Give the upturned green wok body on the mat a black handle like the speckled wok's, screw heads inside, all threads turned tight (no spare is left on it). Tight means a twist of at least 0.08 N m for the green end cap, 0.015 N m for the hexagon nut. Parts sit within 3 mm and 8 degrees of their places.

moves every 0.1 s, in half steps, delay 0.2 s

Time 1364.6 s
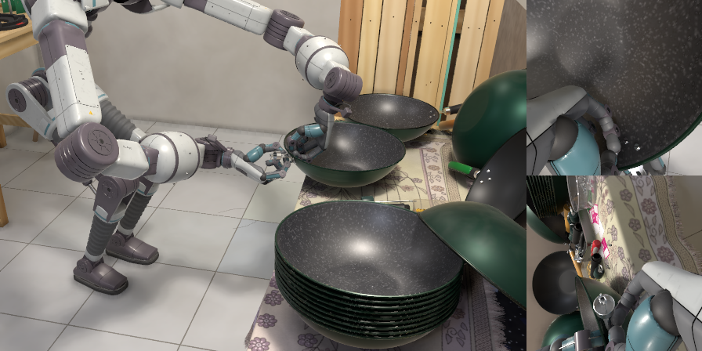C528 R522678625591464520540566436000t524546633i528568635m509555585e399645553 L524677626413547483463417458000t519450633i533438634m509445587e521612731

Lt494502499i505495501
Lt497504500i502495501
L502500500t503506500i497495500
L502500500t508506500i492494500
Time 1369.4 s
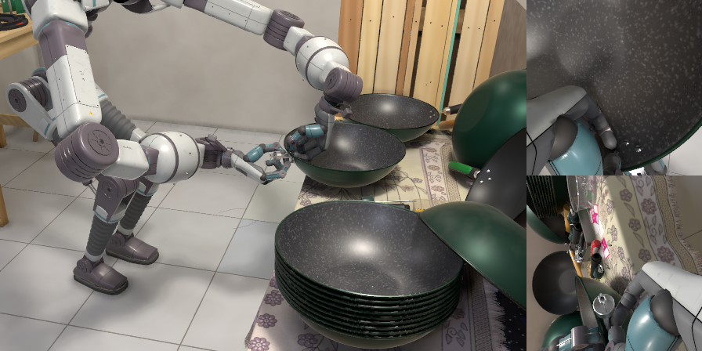C528 R522678625591464520540566436000t524546633i528568635m509555585e399645553 L524678627413547483463417457000t525457632i528429635m509445587e521612731

hold
hold
Lt499498499
Li500503498
Lt499498499
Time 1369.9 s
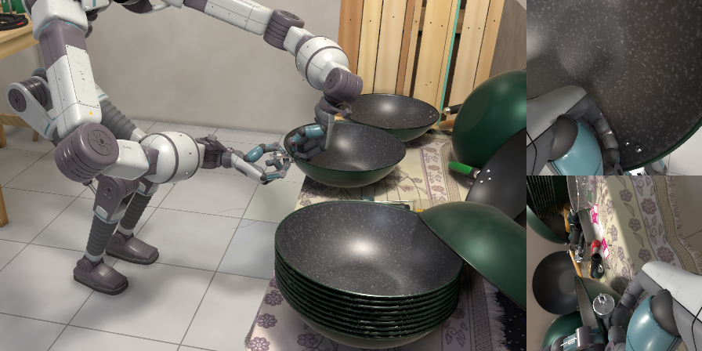C528 R522678625591464520540566436000t524546633i528568635m509555585e399645553 L524678626413547483463417457000t524451632i528434635m509445587e521612731

Lt499498499i501503498
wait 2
Lt498502501i501498501
Lt497505501i501496501
Lt497507501i502494501
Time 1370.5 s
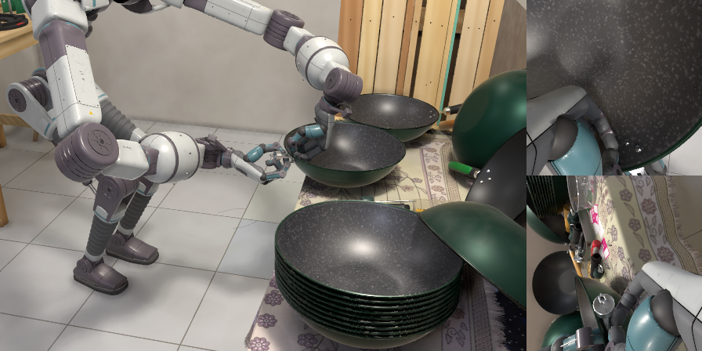C528 R522678625591464520540566436000t524546633i528568635m509555585e399645553 L524678626413547483463417457000t523451632i529434635m509445587e521612731

Li501495500
Lt501504500i500497500
Lt503502500i498498500
Lt504501500i497499500
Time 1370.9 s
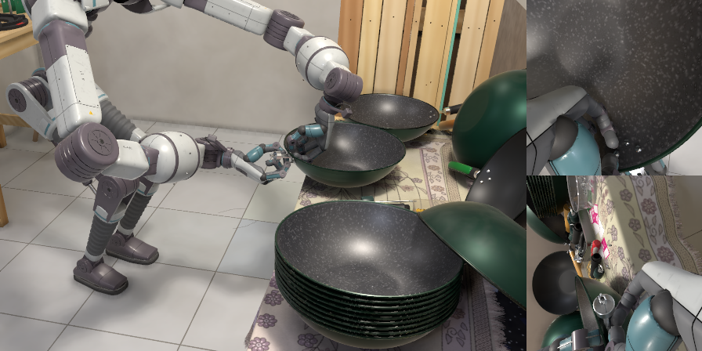C528 R522678625591464520540566436000t524546633i528568635m509555585e399645553 L524678627413547483463417457000t521457633i530428635m509445587e521612731

Lt503499500i497501500
Lt502496499i499504499
Lt501493499i500507499
Lt501492499i501508499
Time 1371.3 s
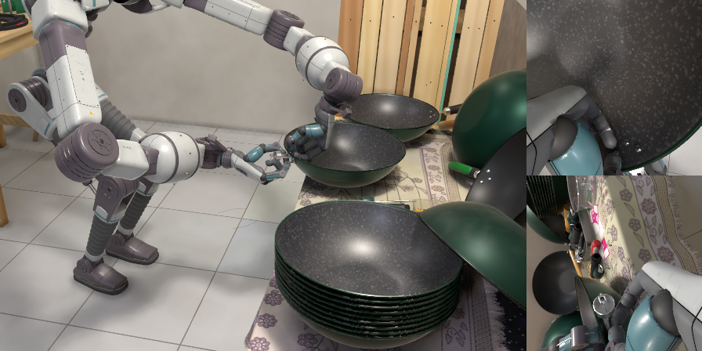C528 R522678625591464520540566436000t524546633i528568635m509555585e399645553 L524678626413547483463417457000t525456633i527430635m509445587e521612731

Lt500494499i501506499
Lt499497499
hold
hold
hold
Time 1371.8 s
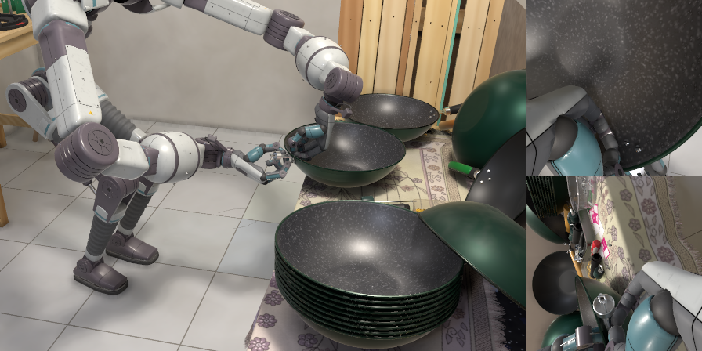C528 R522678625591464520540566436000t524546633i527568635m509555585e399645553 L524678626413547483463417457000t525451632i528435635m509445587e521612731

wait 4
Lt500499500i500500499
Lt499504501i500496500
Lt499507501i500493501
hold
Li500496500
hold
hold
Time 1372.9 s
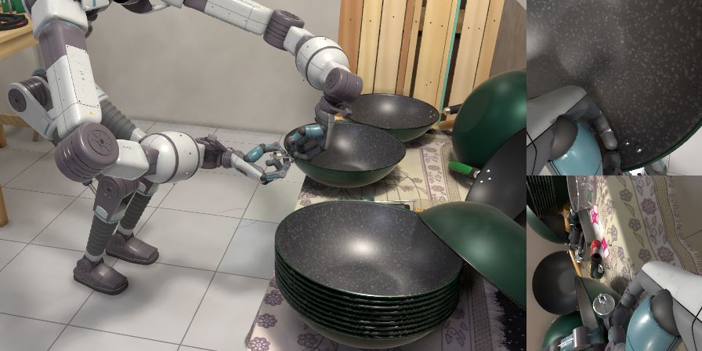C528 R522678625591464520540566436000t524546633i528568635m509555585e399645553 L524678627413547483463417457000t524457633i528428636m509445587e521612731

hold
Li499499500m500500502
Lm500500505
hold
Li499499500
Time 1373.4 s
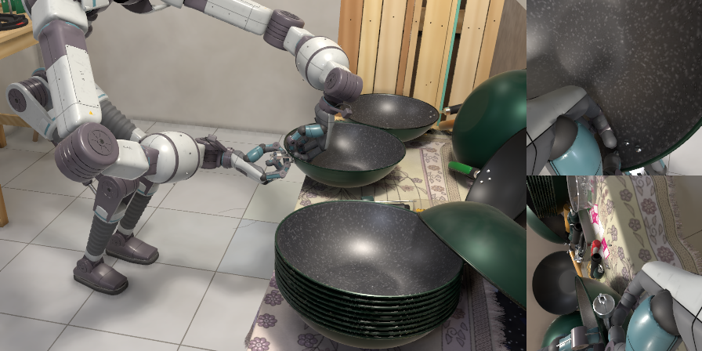C528 R522678625591464520540566436000t524546633i527568635m509555585e399645553 L524678626413547483463417457002t524458633i527426635m509445591e521612731

L498502498
L497504496m500500501
hold
Rm500500499
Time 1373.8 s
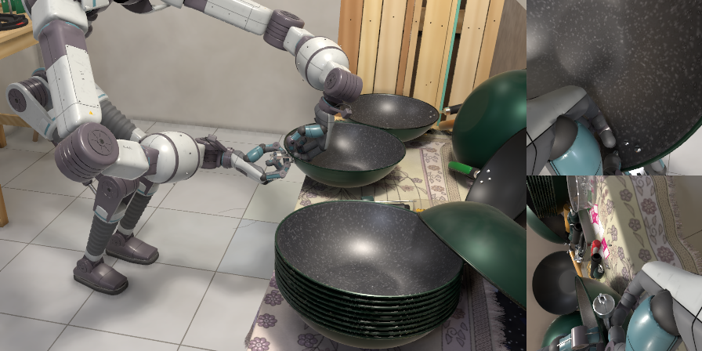C528 R522678625591464520540566436000t524546633i527568635m509555585e399645553 L524678626413547483463417457002t524458633i527426635m509445592e521612731

L500500500
hold
Rt501503499i500497499m500500499
hold
Rt501504499m500500499
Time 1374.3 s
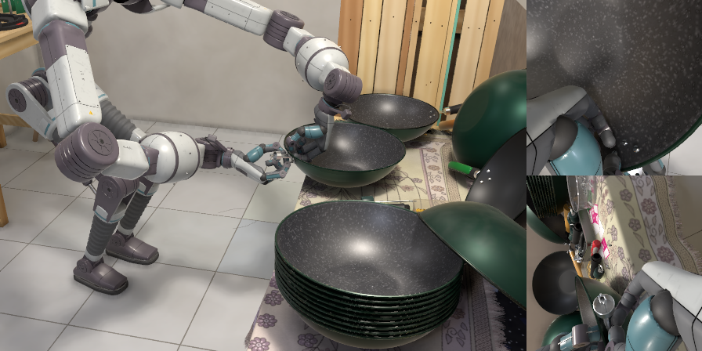C528 R522678625591464520540566436000t524546633i527568635m509555584e399645553 L524678626413547483463417457002t524458633i527426635m509445593e521612731

Rm500500499
Rm500500498 L500500498
Rt501504498i501497498
hold
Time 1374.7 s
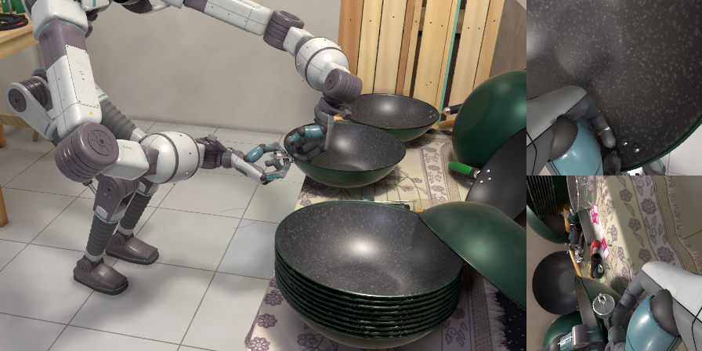C528 R522678625591464520540566436000t525547634i527568636m509555583e399645553 L524678626413547483463417457002t524458633i527426635m509445593e521612731

hold
Rm500501499 Lt500497500i500502500
Ri500496498 Lt501495500i501504500
Rm500501498
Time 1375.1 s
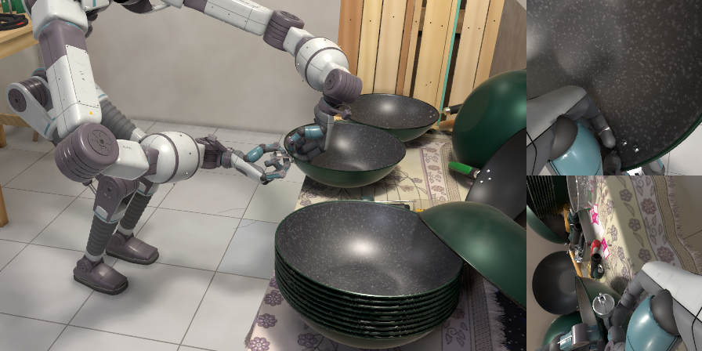C528 R522678625591464520540566436000t525547633i528568636m509555581e399645553 L524678626413547483463417457002t524458633i527426635m509445593e521612731

Lt500496500i500504500
Lt500502500i500504500
Li500504500
Rt501505498 Lt500501500i500502500
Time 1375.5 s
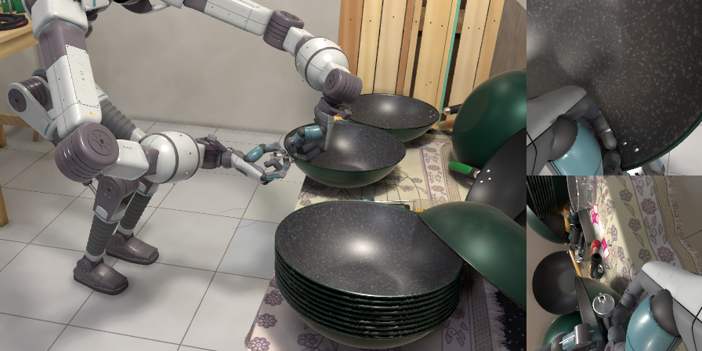C528 R522678625591464520540566436000t525547633i527568636m509556579e399645553 L524678626413547483463417457000t524454633i527430635m509445593e521612731

Lt500497499i500501499m500500499
Lt501495498i501502498m500501496
Rm500500499
Ri501495497 Lt501496499m500500496
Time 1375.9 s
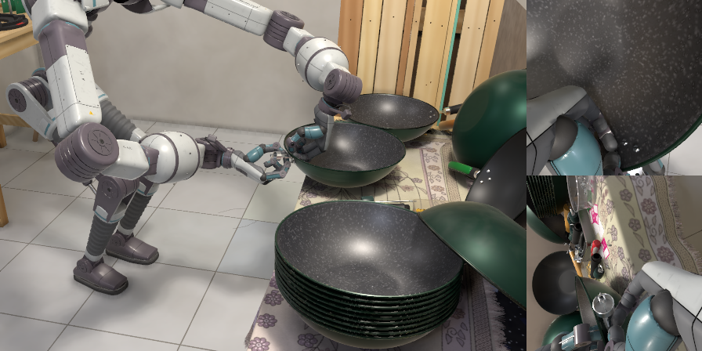C528 R522678625591464520540566436000t525547634i527568636m509556579e399645553 L524678626413547483463417457000t524455633i527432635m509445592e521612731

L500500500m500500496
Lm500500496
Lm500500496
Lm500500496
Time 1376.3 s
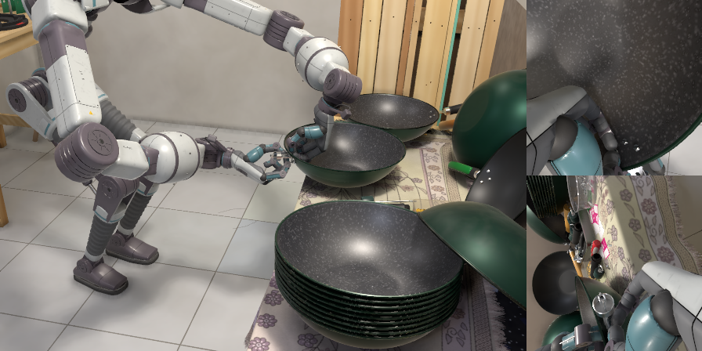C528 R522678625591464520540566436000t525547634i527568636m509556578e399645553 L524678626413547483463417457000t524454633i528432635m509446587e521612731

Lm500500496
Lm500499497
hold
Li500503499
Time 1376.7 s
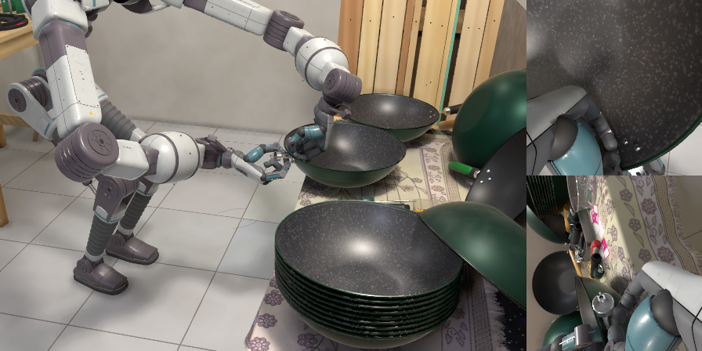C528 R522678625591464520540566436000t525547634i527568635m509556578e399645553 L524678626413547483463417457000t524454633i528432635m509446582e521612731

hold
hold
hold
hold
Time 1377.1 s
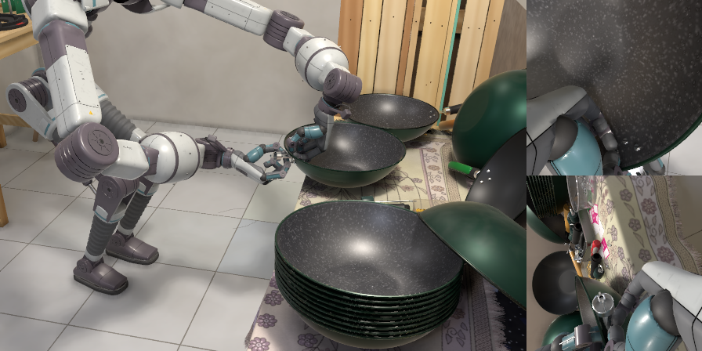C528 R522678625591464520540566436000t525547634i527568635m509556578e399645553 L524678626413547483463417457000t524454633i527432635m509445581e521612731

Lt501497499m500500501
Lt500503500i501497500m500500503
Lt499505500i501495500
Lm500500504
Lt500503500i499497500
Lt501501500m500500503
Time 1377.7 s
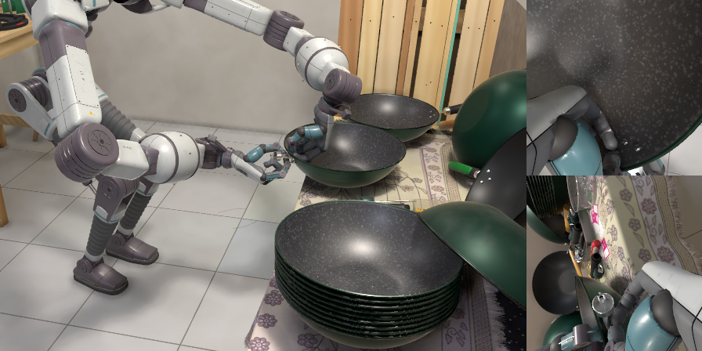C528 R522678625591464520540566436000t525547634i527568635m509556578e399645553 L524678626413547483463417457001t523457633i528428635m509445584e521612731

Lm500500502
Rt500505497 Lt501498500i499502500m500500502
Lt501494499i500506499
Lt501492499i501508499m500500501
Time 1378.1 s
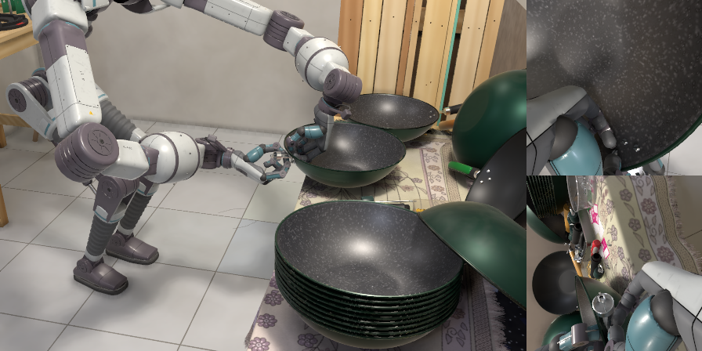C528 R522678625591464520540566436000t525547634i527568635m509556578e399645553 L524678626413547483463417457002t524458633i527427635m509445587e521612731

Lt500493498i501508498m500500501
hold
Lt499494498m500500501
Lt498494498i502505498
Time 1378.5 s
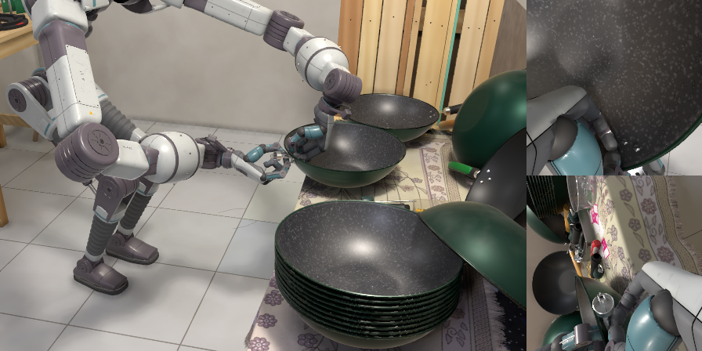C528 R522678625591464520540566436000t524547633i527568635m509556578e399645553 L524678626413547483463417457000t524454633i527432636m509445588e521612731

Lt497493498i503506498
Lt497493498i504506498
Lt498493498i503507497
Lt499493498i502507497m500500501
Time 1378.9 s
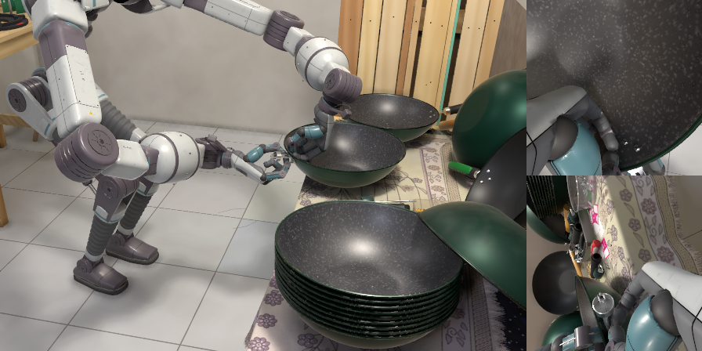C528 R522678625591464520540566436000t524547633i527568635m509556578e399645553 L524678626413547483463417457000t520452633i531433637m509445589e521612731

Lt499493498
Lt497498500i501503499
Lt496501500i503500499
Lt495503500i504498499
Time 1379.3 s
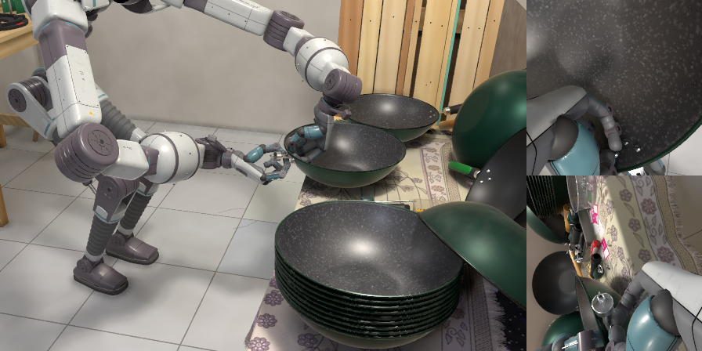C528 R522678625591464520540566436000t524547633i527568635m509556578e399645553 L524678626413547483463417457000t517449633i534435636m509445590e521612731

Lt497504500i502497499
L502498500t502506500i498494500
Lt508507500i493493501
L500500500t510506500i491495500
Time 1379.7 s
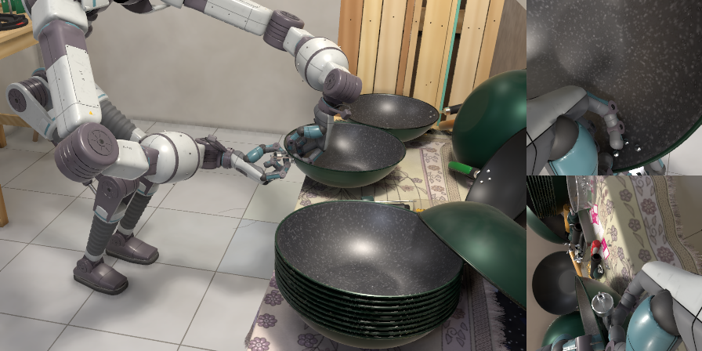C528 R522678625591464520540566436000t524547633i527568635m509556578e399645553 L524678626413547483463417457000t514453633i536432635m509445590e521612731

Lt508502500i493499500
Lt505497499i497503499
Lt503493499i500507499
Lt502492499i501508499
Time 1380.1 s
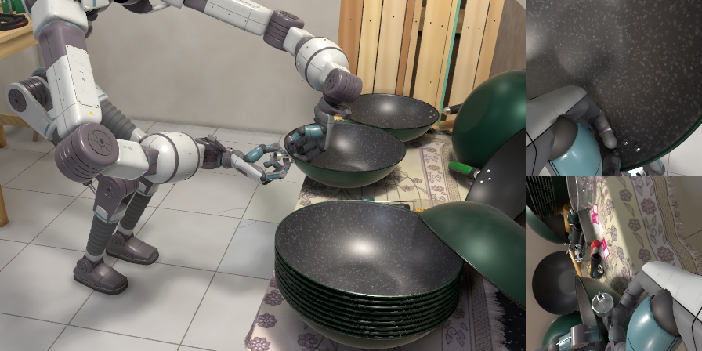C528 R522678625591464520540566436000t524547633i527568635m509556578e399645553 L524678626413547483463417457000t525456633i527429635m509445590e521612731

Lt500494499i501506499
Lt499494498
Lt498494498
Lt497493497i502505497
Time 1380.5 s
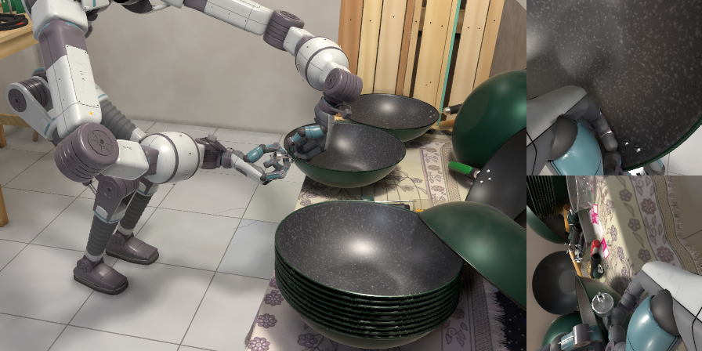C528 R522678625591464520540566436000t524547633i527568635m509556578e399645553 L524678626413547483463417457000t524454634i528432636m509445590e521612731

Li503506498
Lt497492498i503506498
Lt498493498i503504499
Lt498492498i502503500
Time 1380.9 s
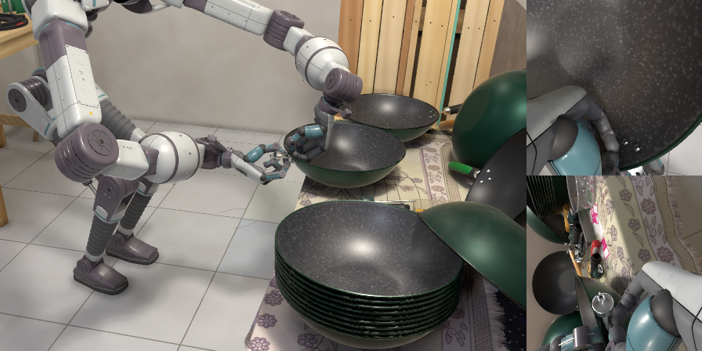C528 R522678625591463520540566436000t524547633i527568635m509556578e399645553 L524678626413547483463417458000t521452633i531437634m509445590e521612731

hold
Lt495498500i503497502
Lt494501499i505495501
Li505494501
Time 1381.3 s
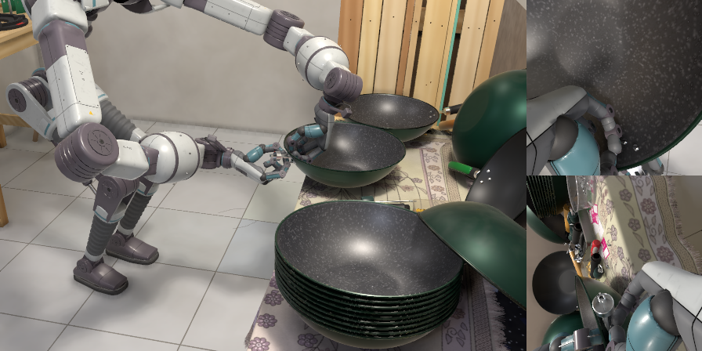C528 R522678625591463520540566436000t524547633i527568635m509556578e399645553 L524677626413547483463417458000t518451634i533439634m509445590e521612731

L500502500t500505500i501494501
Lt506506500i495494500
Lt510506500i491494500
Lt509503500i492497500
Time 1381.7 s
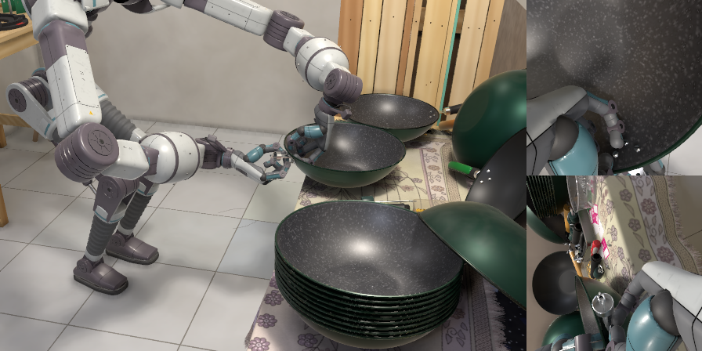C528 R522678625591464520540566436000t524547633i527568635m509556578e399645553 L524678626413547483463417457000t516454633i536431635m509445590e521612731

Lt505499500i495501500
Lt502495499i498505499
Lt501492498i500508498
hold
